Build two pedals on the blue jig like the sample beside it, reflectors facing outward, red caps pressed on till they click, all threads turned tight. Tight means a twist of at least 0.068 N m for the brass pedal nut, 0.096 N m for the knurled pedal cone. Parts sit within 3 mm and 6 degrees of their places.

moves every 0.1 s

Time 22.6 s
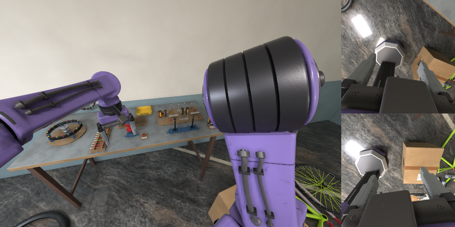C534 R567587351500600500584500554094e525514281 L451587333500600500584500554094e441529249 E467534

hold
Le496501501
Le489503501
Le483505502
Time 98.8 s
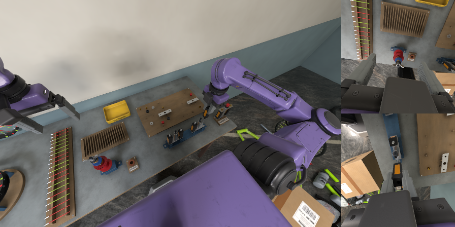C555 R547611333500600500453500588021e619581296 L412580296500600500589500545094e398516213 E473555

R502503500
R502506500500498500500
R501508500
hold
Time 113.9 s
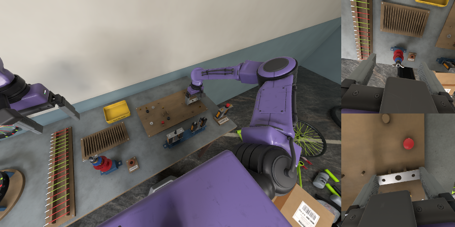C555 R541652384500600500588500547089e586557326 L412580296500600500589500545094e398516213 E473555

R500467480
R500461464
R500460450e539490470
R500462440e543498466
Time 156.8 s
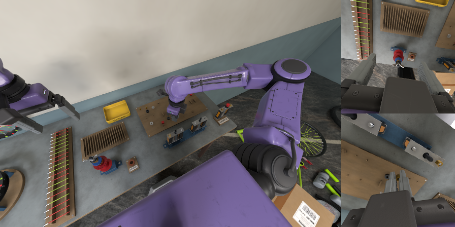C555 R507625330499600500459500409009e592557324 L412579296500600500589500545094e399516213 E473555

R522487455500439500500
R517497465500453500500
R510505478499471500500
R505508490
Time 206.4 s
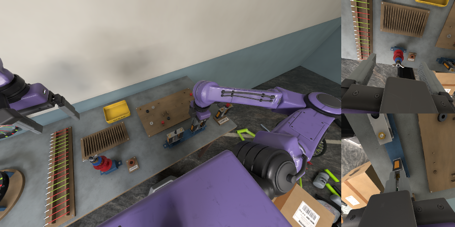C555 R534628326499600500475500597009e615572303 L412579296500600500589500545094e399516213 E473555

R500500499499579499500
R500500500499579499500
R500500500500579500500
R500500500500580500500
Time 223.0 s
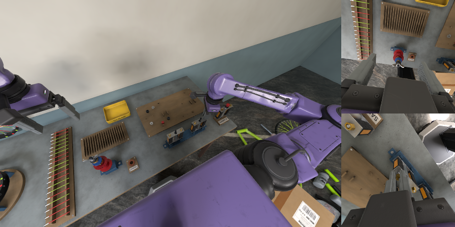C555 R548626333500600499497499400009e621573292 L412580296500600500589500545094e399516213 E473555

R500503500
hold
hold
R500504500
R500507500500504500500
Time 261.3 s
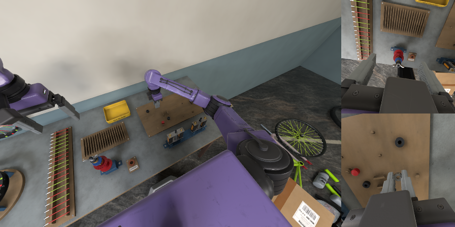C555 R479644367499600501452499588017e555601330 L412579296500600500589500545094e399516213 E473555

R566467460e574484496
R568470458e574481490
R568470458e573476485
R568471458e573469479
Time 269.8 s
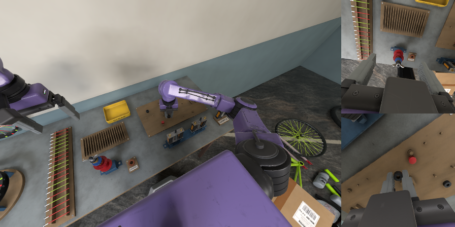C555 R499642345499600500401499484020e580600325 L412579296500600500589500545094e398516213 E473555

R509458466500444500500e510487501
R510462460500438500500e512482502
R512465457500435500500e512482501
R512467456500434500500e512480501
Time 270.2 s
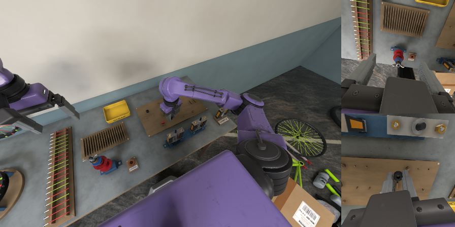C555 R502629333499600500432500427020e584594326 L412579296500600500589500545094e398516213 E473555

R512468455500433500500e510480501
R512468454500433499500e508477503
R512470455500435499500e506480503
R511478459499442499500e504486502
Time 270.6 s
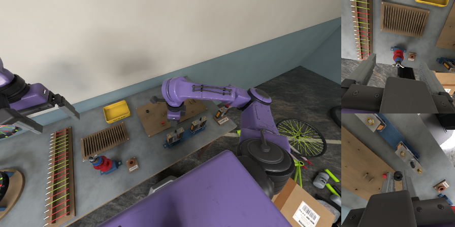C555 R506619319499600501498501400020e586588327 L412579296500600500589500545094e398516214 E473555

R509488465499452500500e504489500
R506499477499468500500e504494499
R504505487e503500498
R502506495e502503498
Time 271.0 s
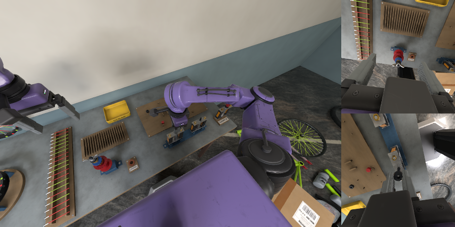C555 R508619312499600500532500405020e588586326 L412579296500600500589500545094e398516214 E473555

R501504498500497500500e501502499
hold
hold
hold
hold
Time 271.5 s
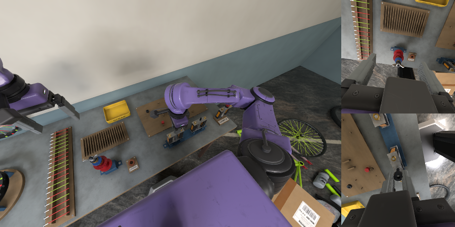C555 R508619312499600500533500406020e588586326 L412579296500600500589500545094e398516213 E473555

R499501500
R499502500
R499505500
R499506500
R500505500
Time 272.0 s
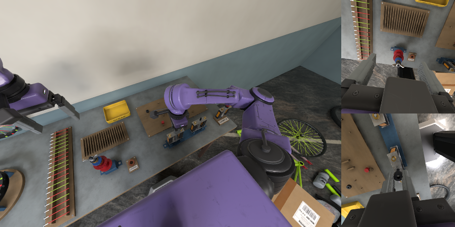C555 R508620312499600500533500406020e588587326 L412579296500600500589500545094e398516213 E473555

R500503500
hold
hold
hold
R500504500
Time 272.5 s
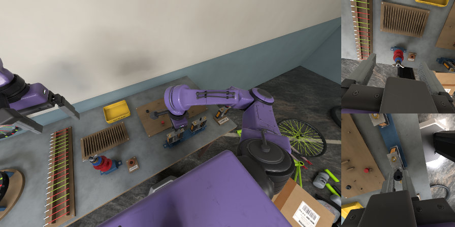C555 R508621312499600500533500406020e588587326 L412579296500600500589500545094e398516213 E473555

R500508500
R500511500
R500511500500504500500
R500508500500524500500
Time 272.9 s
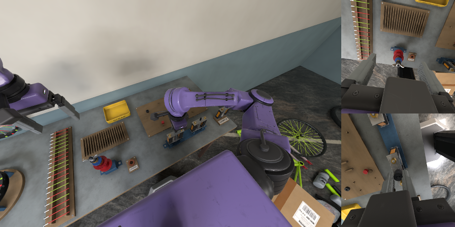C555 R508624312499600500533500405020e588589325 L412579296500600500589500545094e398516213 E473555

R500505500500547500500e502493500
R500502500500564500500e502488501
R500501500500573499500
R500501500499576499500e502486502
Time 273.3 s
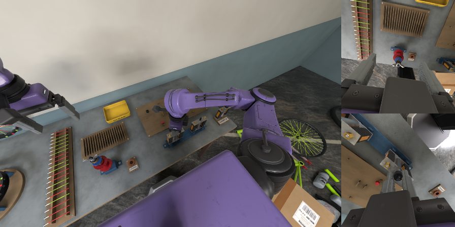C555 R507625312499600500475500403020e589586326 L412579296500600500589500545094e398516214 E473555

R500501500499578499500
R500501500499578500500
R500501500500578500500e502486501
R500501500500577499500
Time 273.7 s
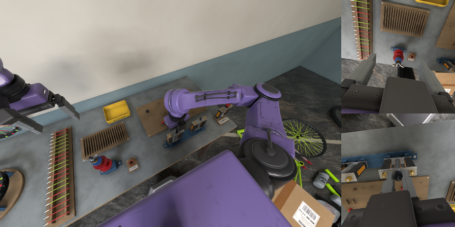C555 R508625312499600500411499455020e590581326 L412579296500600500589500545094e398516214 E473555

R500501500500577499500e500491501
R500501500499578499500
R500501500500578500500
R500501500499578500500e501488500
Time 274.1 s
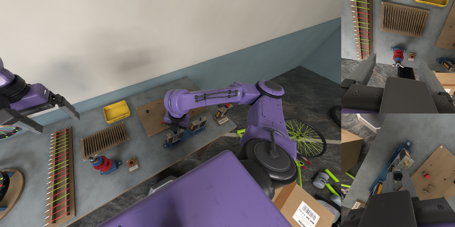C555 R508625312499600500407499538020e590577326 L412580296500600500589500545094e398516214 E473555

R500501500499577499500 Le501501500
R500501500499577499500e500490501
R500501500500578499500
R500501500500578500500e500491500
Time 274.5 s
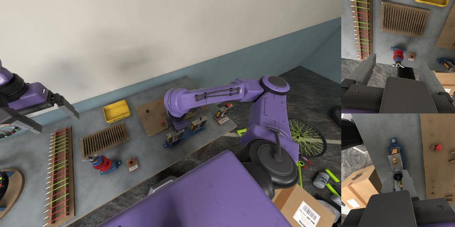C555 R508624312500600500468500595020e590572326 L412579296500600500589500545094e399516214 E473555

R500501500500578500500
R500501500499577500500e500491499
R500501500499577500500
R500501500499578499500e499491500
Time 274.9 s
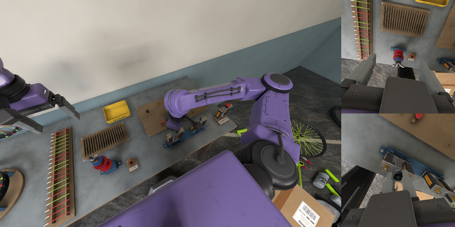C555 R508625312499600500550500587020e591570326 L412579296500600500589500545094e399516214 E473555

R500501500499578499500
R500501500500578499500e498490500
R500501500500578500500
R500501500500577500500e499491499
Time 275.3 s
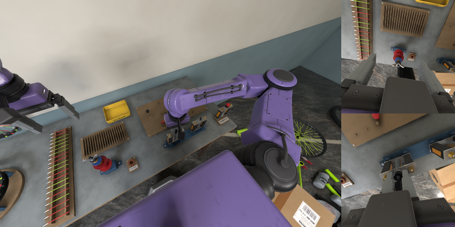C555 R508625312500600500596500529020e590566326 L412579296500600500589500545094e399516214 E473555

R500501500500573500500
R500501500500554500500
hold
hold
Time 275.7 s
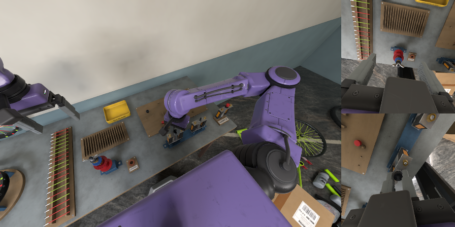C555 R508625312499600500590501455020e590563326 L412579296500600500589500545094e399516214 E473555

hold
hold
hold
R500500500
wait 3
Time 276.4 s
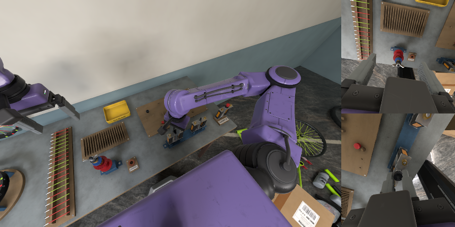C555 R508625312499600500588501452020e590563326 L412580296500600500589500545094e399516213 E473555

R500500500500500500510
R500500500500500500505
hold
hold
hold
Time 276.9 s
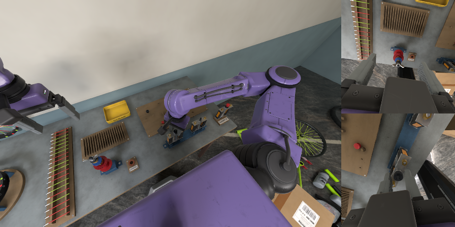C555 R508625312499600500588501452030e590563326 L412579296500600500589500545094e399516213 E473555

hold
R500500500500498500500
R500500500500481500500
R500501500500458500500
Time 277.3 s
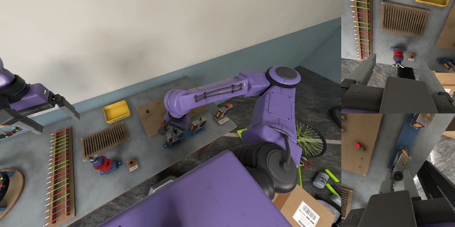C555 R508625312499600500589501453025e590563326 L412579296500600500589500545094e399516213 E473555

R500501500500439500500e501509501
R500500500500429500500
R500499500500425500500e500512501
R500499500500424500500
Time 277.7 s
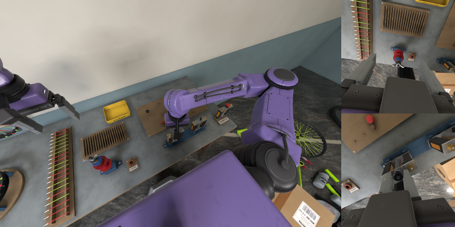C555 R508625312500600500597501525025e590565326 L412579296500600500589500545094e399516213 E473555

R500500500500424500500e500514502
R500499500500423501500
R500500500500423501500
R500500500501423501500e500511500
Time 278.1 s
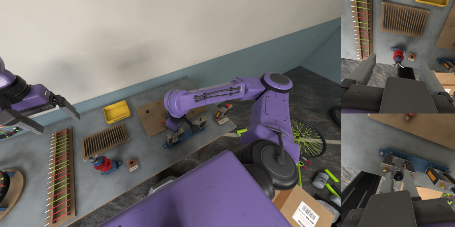C555 R508626312500600499555501584025e591570326 L412580296500600500589500545094e398516214 E473555

R500500500501423500500
R500500500501423500500e499512500
R500500500500423500500
R500500500500423500500e500514500
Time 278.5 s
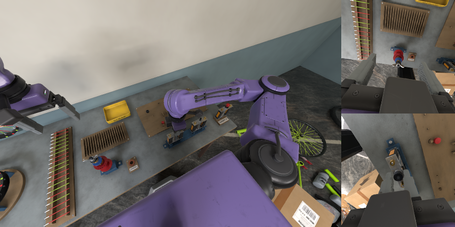C555 R508625312500600500463500593025e590573326 L412580296500600500589500545094e399516214 E473555

R500500500500424500500
R500500500500424501500
R500500500500423501500e500513499
R500500500500423501500
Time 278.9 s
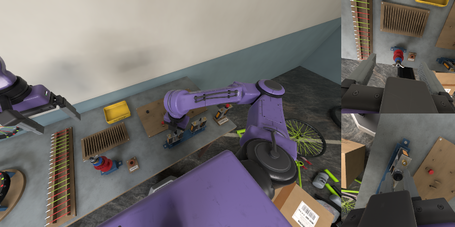C555 R507626312500600500410500544025e590578326 L412581296500600500589500545094e398516214 E473555

R500500499500423501500
R500500500501423501500e499513499
R500500500501423501500
R500500500501423500500e498514500
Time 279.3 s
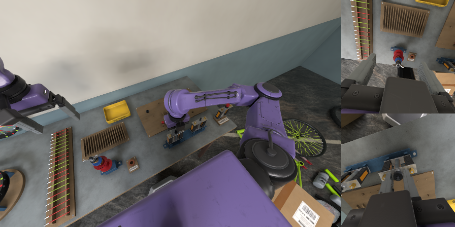C555 R508625312499600500412499452025e590581326 L412580296500600500589500545094e398516214 E473555

R500500500500423500500
R500500500500423500500e497516499
R500500500500424500500
R500500500500425501500e498518497
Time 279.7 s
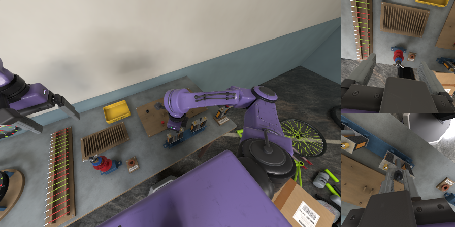C555 R508625312500600500477500403025e589585326 L412579296500600500589500545094e399516213 E473555

R500500500500442501500
hold
R500500500500485500500
hold
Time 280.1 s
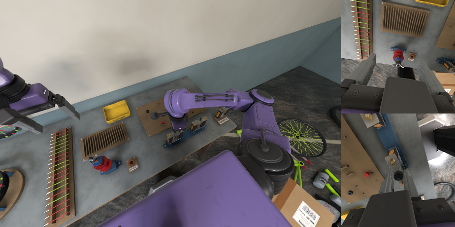C555 R508625312500600499527500404025e589588325 L412579296500600500589500545094e399516213 E473555

hold
hold
R500500499500500500486
hold
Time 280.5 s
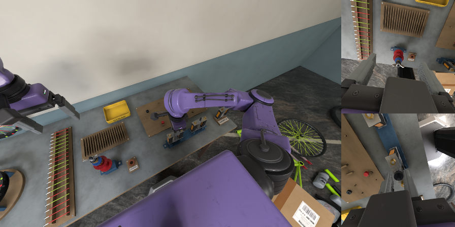C555 R508625312500600499528499404020e589589325 L412579296500600500589500545094e399516213 E473555

R500500500
hold
R500500500500501500500
R500500500500519500500
R500500500500542500500e502491501
